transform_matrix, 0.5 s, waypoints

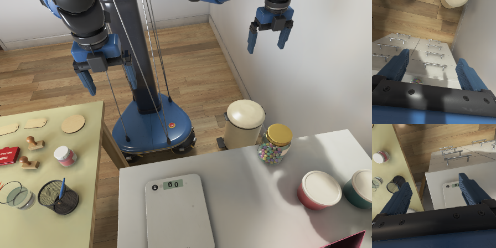R 589 27 282, 0 0 -100, 0 100 0, 94. L 429 505 215, 0 0 -100, 0 100 0, 94. Camera 1031 163 649, -61 5 -79, 16 99 -6
right matrix: -1.000 0.000 0.000 0.589 0.000 1.000 0.000 0.027 0.000 0.000 -1.000 0.282; gripper: 0.094
left matrix: -1.000 0.000 0.001 0.429 0.000 1.000 0.001 0.505 -0.001 0.001 -1.000 0.215; gripper: 0.094

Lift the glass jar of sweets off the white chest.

right matrix: -0.978 0.202 0.045 0.597 0.203 0.979 0.030 0.040 -0.038 0.038 -0.999 0.279; gripper: 0.084
left matrix: -0.994 -0.010 0.110 0.452 -0.009 1.000 0.006 0.499 -0.110 0.005 -0.994 0.214
